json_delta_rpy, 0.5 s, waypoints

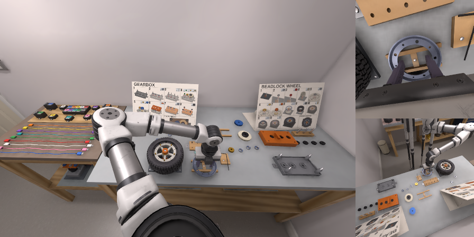R 577 -135 24, 0 0 -100, -2 -100 0, 53. Base. Head 0 42. Camera 254 0 626, 74 0 -67, 0 -100 0

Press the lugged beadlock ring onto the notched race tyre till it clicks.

{"arm": {"position": {"x": 0.0, "y": 0.0, "z": -1.0}, "grip": 0.76}, "base": {"forward": 0.0, "left": -0.1, "turn_left": 0.0}}
